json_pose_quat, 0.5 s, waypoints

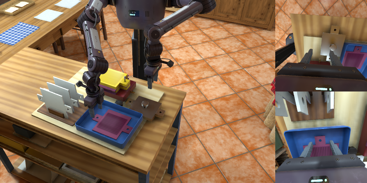R 659 -168 66, 0 -1 -100, -94 34 -1, 58. L 512 108 155, 0 0 -100, 94 -35 0, 58. Base. Camera 1584 166 1052, -74 -10 -67, -11 99 -2
{"right": {"position": [0.659, -0.168, 0.066], "rotation": [0.000, -0.573, 0.820, -0.003], "gripper": 0.058}, "left": {"position": [0.512, 0.108, 0.155], "rotation": [0.001, 0.822, 0.570, -0.001], "gripper": 0.058}, "base": [0.000, 0.000, 0.000]}

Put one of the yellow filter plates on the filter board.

{"right": {"position": [0.578, -0.177, 0.141], "rotation": [-0.002, -0.569, 0.822, 0.000]}, "left": {"position": [0.484, 0.032, 0.159], "rotation": [0.000, 0.821, 0.570, -0.001]}}
